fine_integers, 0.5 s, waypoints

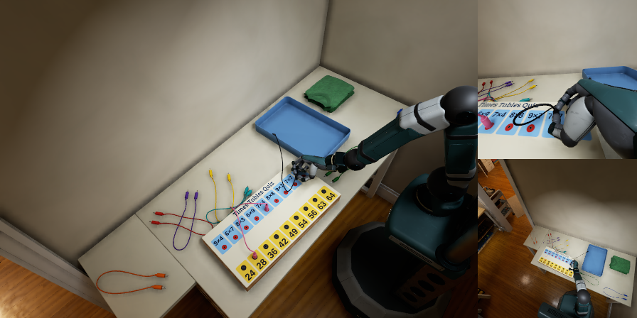R 495 227 90, 26 67 -69, 94 -34 2, 1, tips 16 35 106, 19 58 108, 6 45 63. Base. Camera 155 825 1098, 45 -41 -79, -75 -66 -8
49508,22711,9000,-20805,-14754,-9035,148,1587,3508,10647,1878,5808,10832,629,4503,6273,0,0,0

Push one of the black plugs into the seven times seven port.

49273,23746,7677,-20636,-14916,-8957,0,1932,5230,9625,2215,4041,9559,630,4505,6265,0,0,0
